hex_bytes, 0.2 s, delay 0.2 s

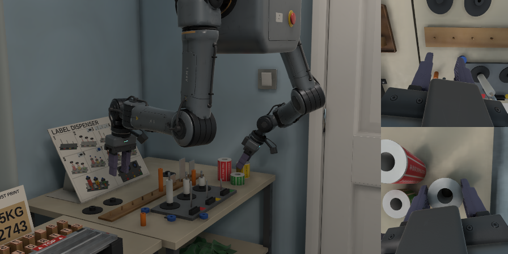R 212 509 1888, -47 86 18, 37 0 93, 56. L -244 408 1458, -12 99 7, 66 2 75, 40. Base. Camera 1347, 0 18 98, 100 2 0

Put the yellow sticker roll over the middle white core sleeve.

81D7FB7BF80080080080D80080080080080080092A800800800
